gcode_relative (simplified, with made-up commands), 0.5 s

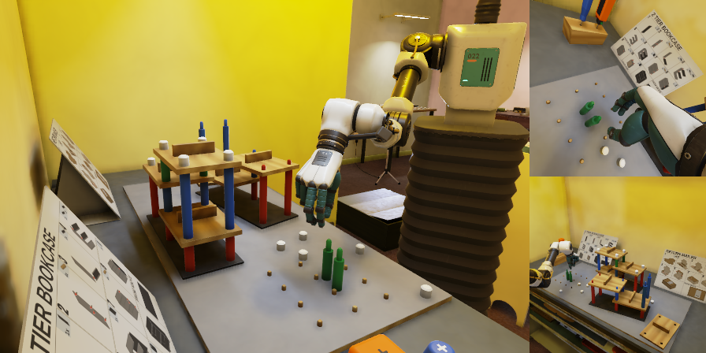R 664 -274 152, -2 0 -100, 99 -12 -2, 30, tips 15 24 124, 23 69 125, 6 69 125, -10 40 66, -21 39 59. Base. Camera 1335 -77 450, -86 -43 -30, -45 89 1

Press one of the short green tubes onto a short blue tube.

G91 G1 X24.6 Y45.0 Z-17.5 A-0.2 B-0.9 C-11.2 S30.8
